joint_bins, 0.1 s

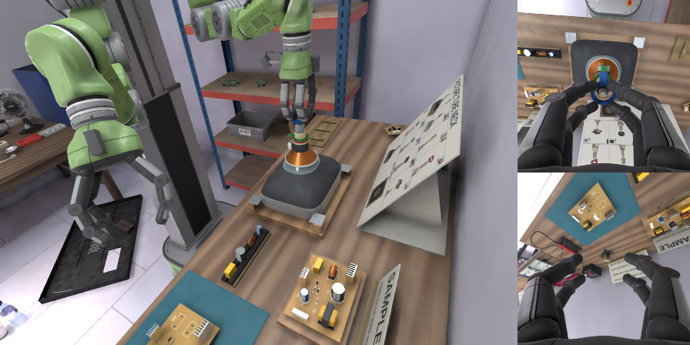R joints 36 -5 42 96 43 -124 -47, 486 -492 289, 43 -31 -85, 59 81 0, 60, tips 18 -38 147, 18 38 147, -18 38 147, -18 -38 147. L joints -27 18 65 24 52 -137 -9, 548 -47 268, 0 -1 -100, -4 100 -1, 13, tips 19 13 146, 18 -17 147, -18 -16 146, -18 15 147. Torso joints 780. Base. Camera 813 -612 557, -48 65 -59, 85 51 -13

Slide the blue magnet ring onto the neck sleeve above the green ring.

128 128 128 128 128 128 128 120 128 128 128 128 128 128 128 128 128 128 128 128 128 129 127 128 128 128 128 0 128 128 128 128 127 128 128 127 128 128 128 128 128 128 128 128
